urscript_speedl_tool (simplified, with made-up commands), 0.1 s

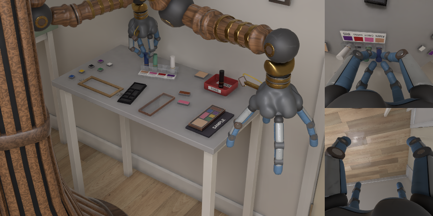R 279 781 1050, 3 100 1, 100 -3 -5, 195, tips 0 -110 179, 109 0 179, 0 109 179, -109 0 179. L -86 930 1910, 7 99 16, -86 14 -50, 24, tips 0 22 178, 22 0 179, 1 -22 178, -21 0 177. Camera 1017, -1 54 84, 100 2 0

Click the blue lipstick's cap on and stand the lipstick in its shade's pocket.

right: speedl(in_tool([0.002, 0.005, 0.003, 0.00, 0.00, 0.00]), a=5)
right: rq_move(0)
right: set_thumb([0.000, 0.000, 0.000])
right: set_index([0.000, 0.000, 0.000])
right: set_middle([0.000, 0.000, 0.000])
right: set_ring([0.000, 0.000, 0.000])
left: speedl(in_tool([0.007, 0.037, -0.145, 0.37, 0.01, -0.04]), a=5)
left: rq_move(211)
left: set_thumb([0.000, 0.020, 0.000])
left: set_index([0.013, 0.000, -0.001])
left: set_middle([0.000, -0.014, 0.001])
left: set_ring([-0.024, 0.000, 0.002])
